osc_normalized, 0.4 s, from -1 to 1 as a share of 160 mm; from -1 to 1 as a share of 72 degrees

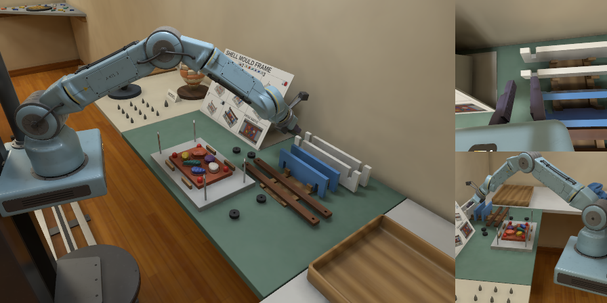R 817 -152 127, 70 17 -69, 32 -94 9, 25. Base. Camera 265 -961 657, 29 78 -55, 94 -35 0

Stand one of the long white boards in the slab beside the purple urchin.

[0.014, 0.018, -0.056, 0.069, -0.003, -0.054, 0.29, 0.000, 0.000, 0.000]
